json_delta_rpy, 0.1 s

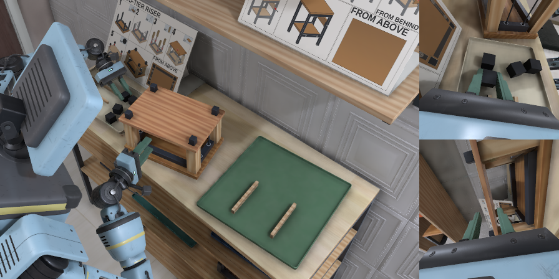R 475 33 144, 87 50 1, 1 1 -100, 36. L 555 410 27, 18 -77 -62, -98 -22 -1, 28. Base. Camera 157 -818 1158, 36 56 -74, 85 -53 1

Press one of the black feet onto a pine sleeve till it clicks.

{"right": {"position": {"x": -1.3, "y": -0.8, "z": -0.4}}, "left": {"grip": 0.00}}
